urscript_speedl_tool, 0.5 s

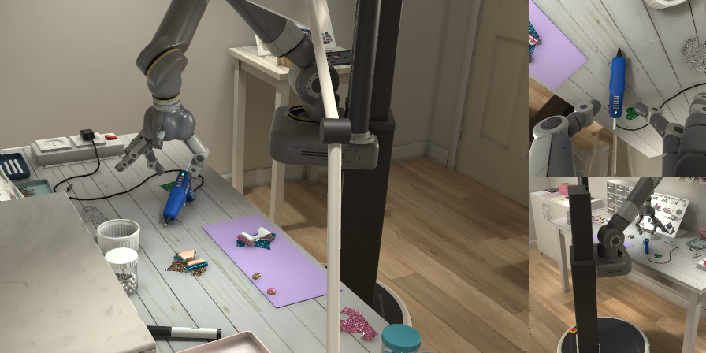R -181 610 1445, 6 96 27, -98 0 22, 56, tips 0 -41 176, 30 123 159, 0 38 178, -30 124 157. Base. Camera 1478, 2 39 92, 100 -4 0

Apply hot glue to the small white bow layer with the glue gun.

speedl(in_tool([-0.002, -0.004, 0.054, 0.00, 0.00, 0.02]), a=5)
rq_move(173)
set_thumb([0.000, 0.007, 0.000])
set_index([0.000, -0.002, 0.002])
set_middle([0.000, -0.009, -0.001])
set_ring([0.000, 0.000, 0.000])
set_base([0.000, 0.000, 0.000])
